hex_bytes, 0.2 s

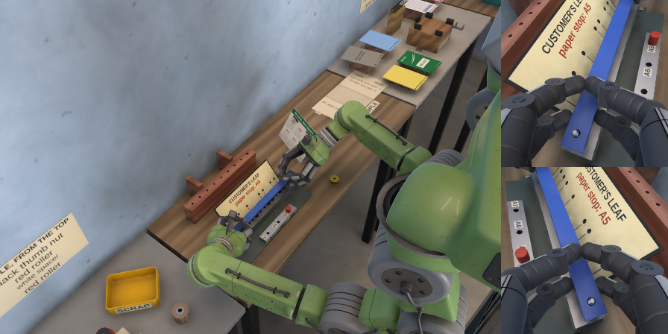R 54 1000 870, -75 56 -35, -52 -16 84, 0, tips 18 -9 146, 18 5 146, -18 17 146, -18 -19 146. L -84 1001 698, 19 56 80, 93 16 -33, 0, tips 18 7 146, 18 -7 146, -18 -18 146, -18 18 146. Base. Camera 1078, -4 74 67, 100 5 0

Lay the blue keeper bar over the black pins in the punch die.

7CA7F881D800800800FFF8007D280880083E80980081A8038007E98067D080781D800800800FFF8008248078007C78128007EA806800818805800800800
